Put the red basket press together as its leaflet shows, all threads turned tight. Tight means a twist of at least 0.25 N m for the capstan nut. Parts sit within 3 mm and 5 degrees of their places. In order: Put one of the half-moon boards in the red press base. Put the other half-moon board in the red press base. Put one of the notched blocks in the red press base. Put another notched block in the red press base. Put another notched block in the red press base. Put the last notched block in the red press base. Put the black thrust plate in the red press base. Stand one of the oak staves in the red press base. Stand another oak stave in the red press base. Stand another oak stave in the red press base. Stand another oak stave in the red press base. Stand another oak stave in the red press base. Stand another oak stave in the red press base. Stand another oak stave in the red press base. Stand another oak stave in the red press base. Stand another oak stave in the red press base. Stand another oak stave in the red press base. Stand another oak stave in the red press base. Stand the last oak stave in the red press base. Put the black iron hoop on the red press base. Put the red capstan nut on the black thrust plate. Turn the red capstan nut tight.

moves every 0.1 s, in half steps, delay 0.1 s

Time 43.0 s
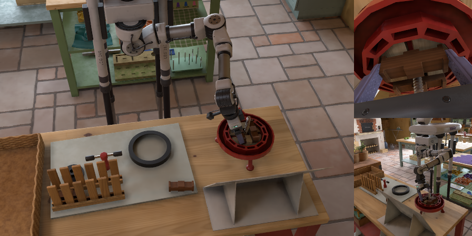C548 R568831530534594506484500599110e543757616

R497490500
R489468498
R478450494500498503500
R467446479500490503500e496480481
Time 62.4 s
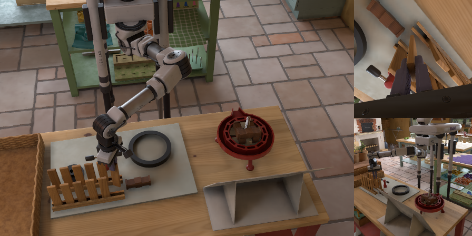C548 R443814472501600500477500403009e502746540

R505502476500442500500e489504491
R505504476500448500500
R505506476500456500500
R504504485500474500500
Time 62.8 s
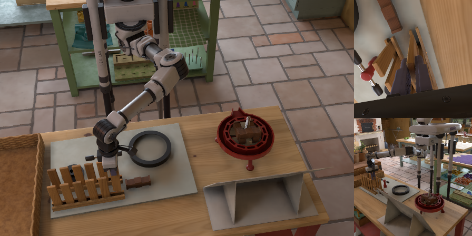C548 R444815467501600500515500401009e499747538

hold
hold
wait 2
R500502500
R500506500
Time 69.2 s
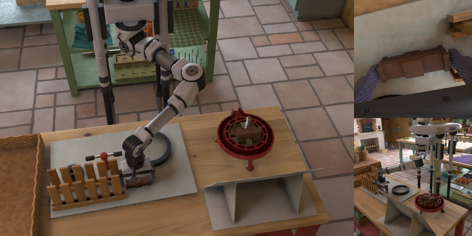C548 R463851480500600499402500479106e519770549

R500500500500500500460
R500496500500500500490
R504474502500500500490
R513446508500500500490
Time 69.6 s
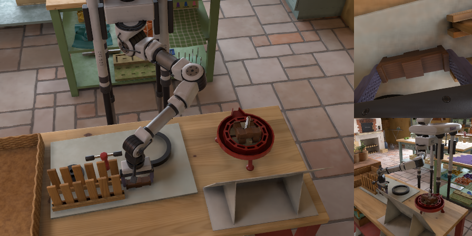C548 R463850480500600499402500479099e520769550

R541426522
R570418538
R594422550
R603430556502502499500
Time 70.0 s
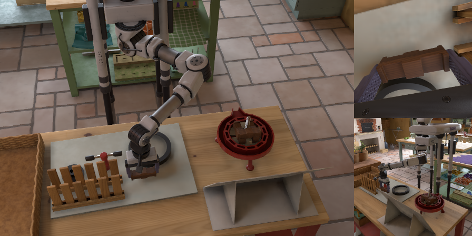C548 R473835486500600498402500479099e528759562

R608440560
R608444560503502500500
R611446560
R611446560e529484598
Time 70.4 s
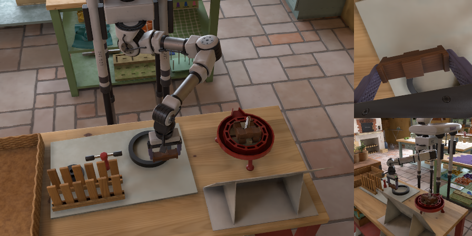C548 R496822498500600499402500481099e537752583

R612446562500502500500
R611446560
R611446560503502500500
R611446560
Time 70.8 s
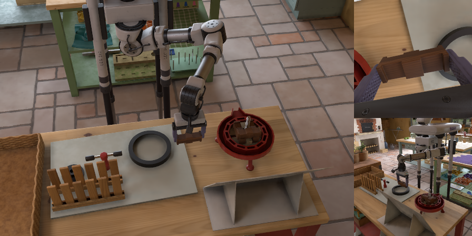C548 R520810511500600499402499482099e541749602

R610446559
R611446560
R609446561500502500500
R611450560
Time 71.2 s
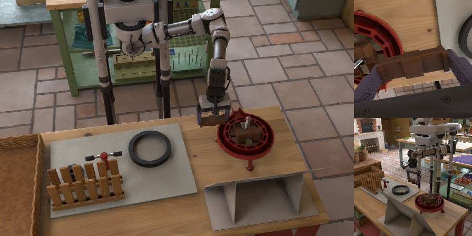C548 R543799524499600500402499482099e540746616

R611466560502502499500
R607490558
R590528548
R570564538
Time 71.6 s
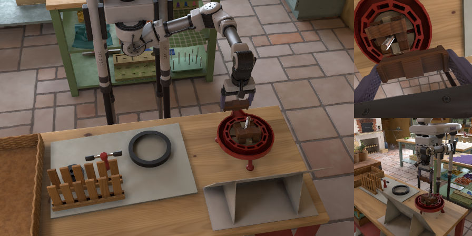C548 R566794536499600500401499484099e540748623

R545598524
R522612513500502500500
R505598504
R501572502
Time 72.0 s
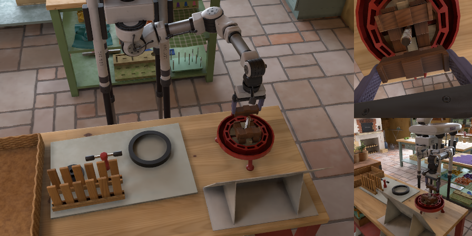C548 R574814540499600501401499484099e542758625

R500538500
hold
hold
hold
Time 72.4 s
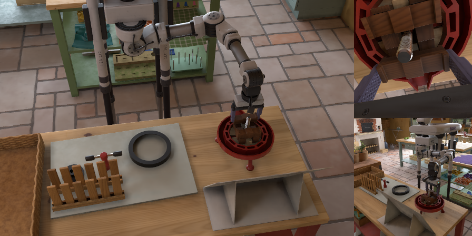C548 R574821541499600500401499485099e543761626

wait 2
R501502494
R501504492500498500500
R503506490
R501508492
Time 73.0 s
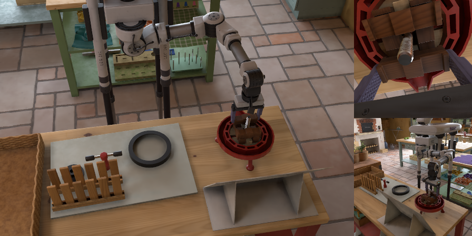C548 R575822539499600500401499484099e543761624

R501510494499500498500
R500512497
R500512500
R499512498
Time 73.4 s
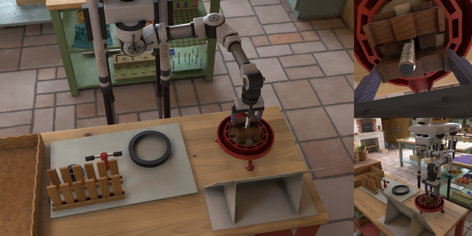C548 R575824538500600500401500484099e543762624

R499512498
R500510500
hold
hold
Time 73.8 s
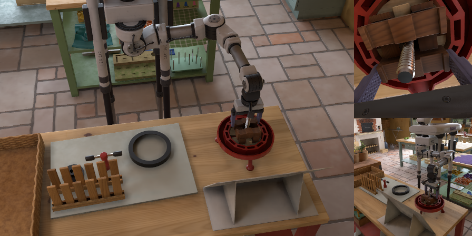C548 R575826538500600500401500484099e543763624

R500502500500500500511
hold
hold
hold
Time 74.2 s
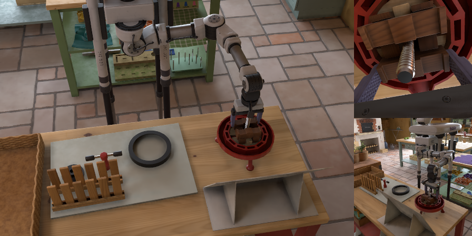C548 R575826538500600500401500484110e543763624

R500492500
R500470500
R499440498
R492408499
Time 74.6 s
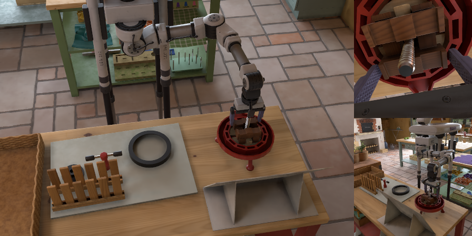C548 R575820538500600500401500484110e543760624

R476390495500498500460
R452392488497498500500
R424410481494498499500
R401440476494498499500
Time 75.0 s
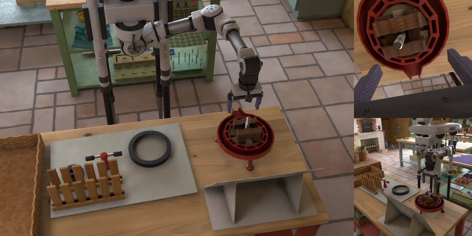C548 R565798536501600497402500482092e540749625

R383470472494498499500
R374498470494498499500
R372512470493498500500e501498492
R373520469493498500500
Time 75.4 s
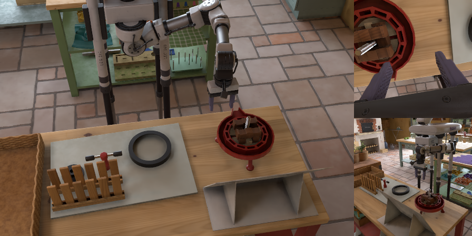C548 R540795530502600493402501481070e539745625

R373520469493498500500
R370522468493498500500
R372520470493498500500
R373520469493498500500
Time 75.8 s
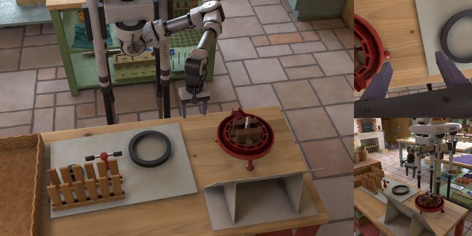C548 R513799524503599488402501479070e539743617

R373520469493498500500e500498428
R373520469493498500500e503522413
R373520469493498500500e496516404
R375518468492498499500e482494397
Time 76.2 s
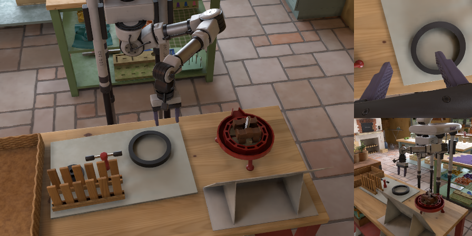C548 R486804517504598483403500478070e539744600

R373518469492498499500e473494388
R373518469493498500500e469516379
R375520468493496500500e456514376
R376520469492496499500e439500379
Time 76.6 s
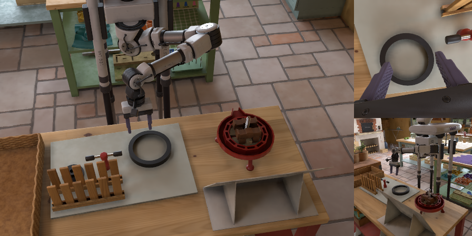C548 R459808511505597478403500476070e531745575

R374518470492498499500
R373516469493498500500
R373516469493498500500e407506392
R375518468492498499500e402534393
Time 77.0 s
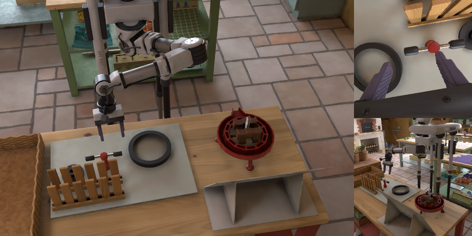C548 R432811504507596473404499474070e513743551

R375522468492498499500e395534403
R376528469493498498500e388520418
R381536473494498499500e386520432
R392552475496500501500
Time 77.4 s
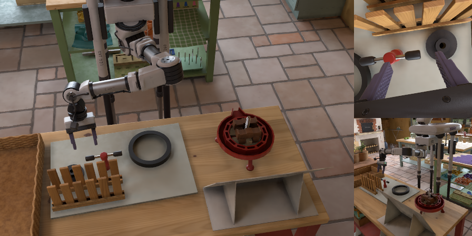C548 R406817498509595469404500472070e490749532

R415568478496500501500
R451586487
R481592494
R496582498
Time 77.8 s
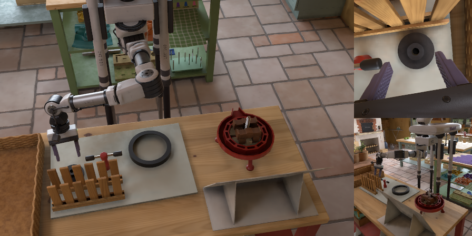C548 R394834496509594467404500472070e477759526

R500558500
R502530499
hold
hold
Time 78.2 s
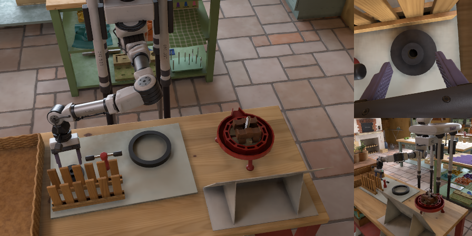C548 R394842495509594467404499472070e476763525

hold
R501516494
R502532486499500498500
R504542485
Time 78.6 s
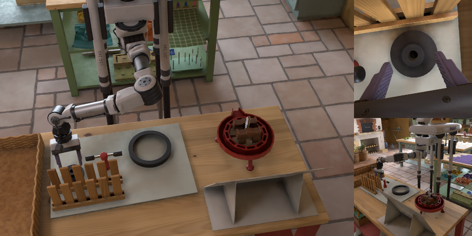C548 R394845494509594467404500472070e476765525

R504538485500500500460
R504522492498500501460
R500508497498500501460
hold
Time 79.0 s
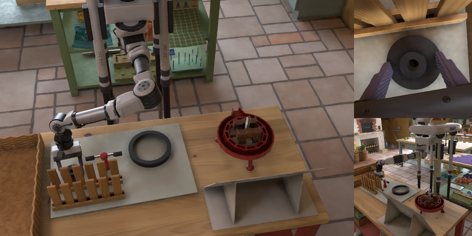C548 R395850492509594466404499472066e475767524

R500500500500500500460
R500500500500500500460
R500500500500500500460
hold
R500496500
R500474500
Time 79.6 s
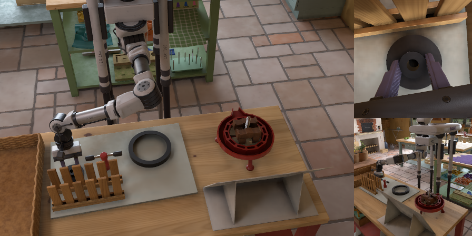C548 R395851492509594466404499472040e475768524

R500444500
R503408500
R510382503
R525374507500502500500
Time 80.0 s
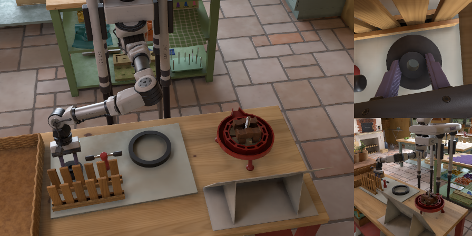C548 R395838492509594466404499472040e478759526

R545378511
R573394516499502498500
R594414520499504498500
R613440526
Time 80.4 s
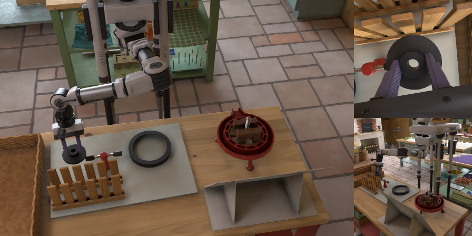C548 R406814495509594466404499474040e493747535

R623462526
R627476528502502499500
R628482530
R630486529500502500500
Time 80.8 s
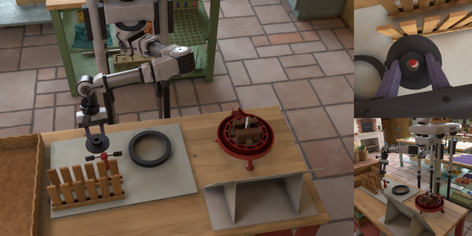C548 R432807500508594466403499476040e515744552

R630486529500502500500
R630486529
R628486530499502498500
R628486530
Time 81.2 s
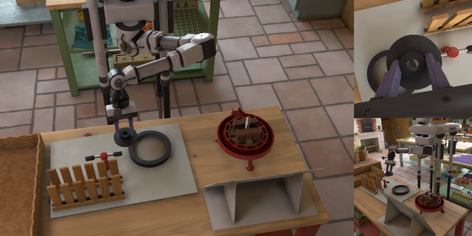C548 R459805506507594466403499477040e533747578

R627486528500502500500
R627486528502502499500
R627486528502502499500
R627484528500502500500
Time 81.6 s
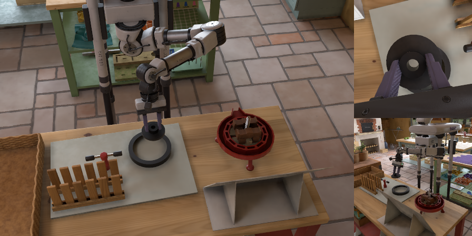C548 R486802512507594466402500479040e542752603

R627484528500502500500
R627484528
R626484530499502498500
R627484528499502498500
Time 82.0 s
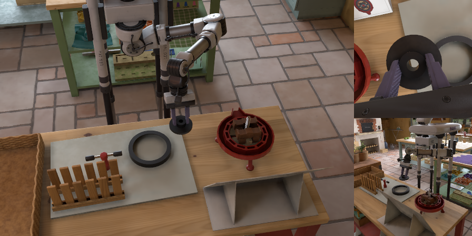C548 R513800517506594467402500480040e543758623

R627486528500502500500
R626486527500502500500
R626484527
R627484528499502498500
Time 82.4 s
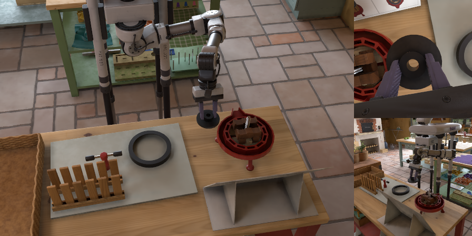C548 R540798523506594466402500482040e541762632

R626488530
R620498526500502500500
R612508525
R583520519
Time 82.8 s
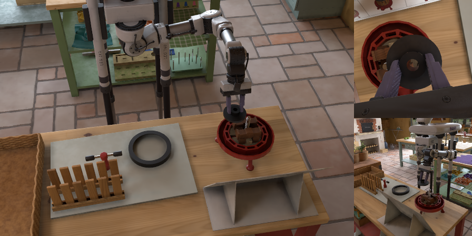C548 R566797529505594466401499484040e541765634

R550526511
R520518503
hold
hold
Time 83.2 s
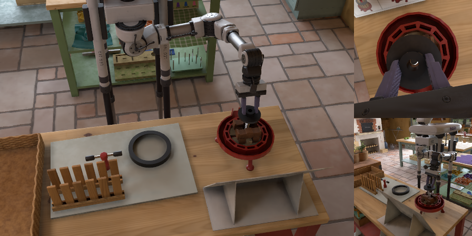C548 R576802531505594466401499483040e542767634

hold
R500496500
hold
R500498500
R498502501
R498506501497500500500
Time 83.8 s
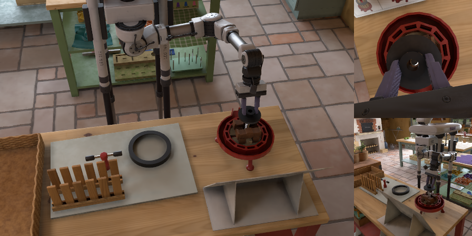C548 R576802531505594466401500483040e542767634

R500508500
R500508500
R500508500
R498508501e500514503
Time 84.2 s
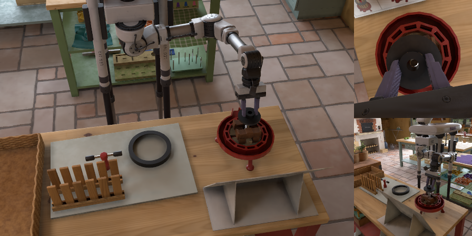C548 R576804531506594466401500483040e542769634

R500508503
R501508502
R500508500
R498508501
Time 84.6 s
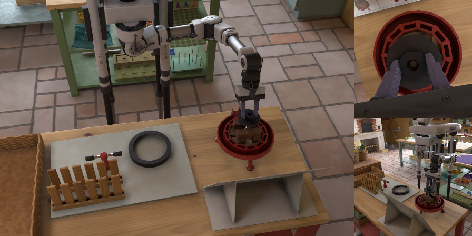C548 R576807531505594466401500483040e542771635

R498508501
R501508502
R500508500
R498508501
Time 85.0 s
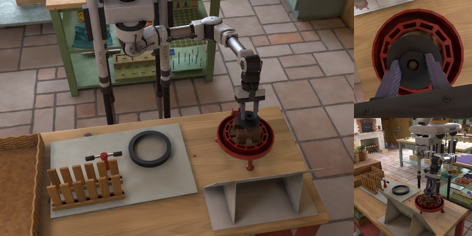C548 R576810531505594466401500483040e542773635

R498508501
R500508503
R500506500
R500506500
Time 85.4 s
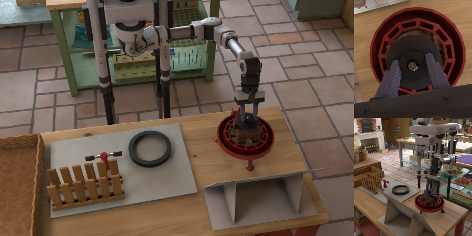C548 R576812531505594466401500483040e541774635

R500508500
R498508501
R498508501
R498508501
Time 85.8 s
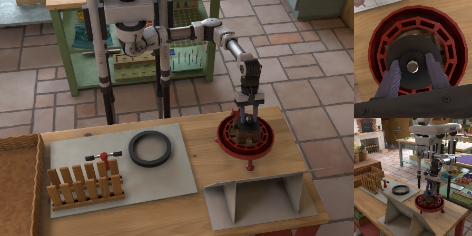C548 R576815531506594466401500483040e541775635

R500508500
R500506500
hold
R500498503
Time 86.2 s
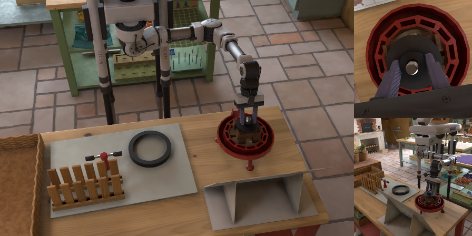C548 R576817531505594465401500483040e541776635

hold
hold
R500502500500500500516
hold
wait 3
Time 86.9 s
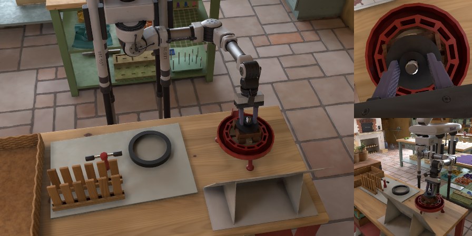C548 R576817531505594465401499483056e541776636

hold
R498494501
R498474507
R493450510500502500500
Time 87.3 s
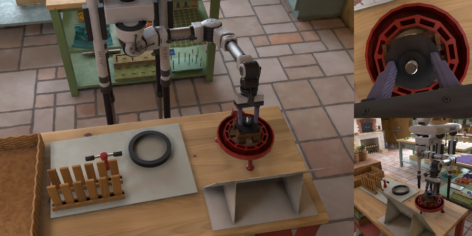C548 R576815531505594466401500483056e541775636

R476432500503506500500
R452428485503512500480
R419442470506524501500
R394462463508534501500
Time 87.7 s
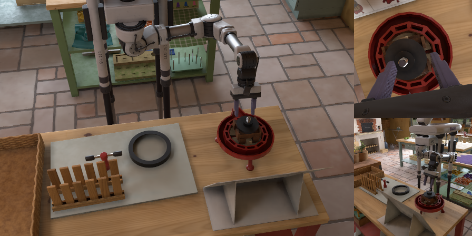C548 R566801529502594467400500493056e542767634

R381482459510540500500
R377496456510542500500
R375504455510542497500
R377506456510542497500
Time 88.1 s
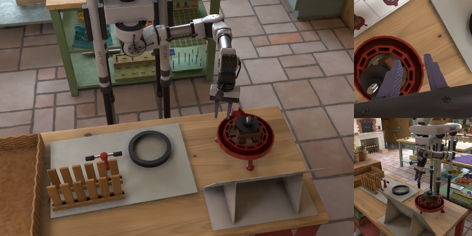C548 R540799520495597475403500522036e543763624

R377506456510542497500
R377506456509542499500
R378506455508542497500
R379506457509542496500
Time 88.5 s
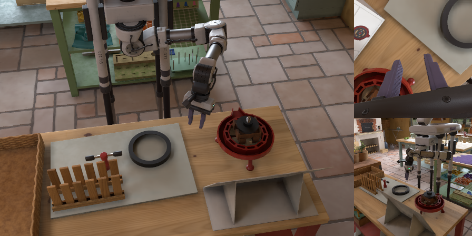C548 R514800511491598484414500551036e543760607

R379506457508542494500
R379506457508542494500e478490392
R379506457507542492500e470494388
R381506456505542494500e460490388
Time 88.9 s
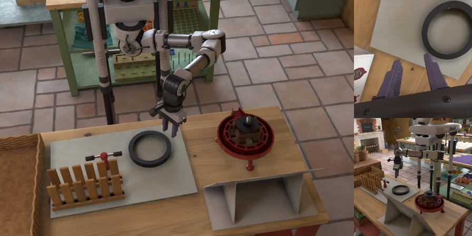C548 R489802502492599493434500575036e539758584

R381506456505542494500e450490388
R381506456505542494500e441490389
R380508454504542492500
R383512455503540490500
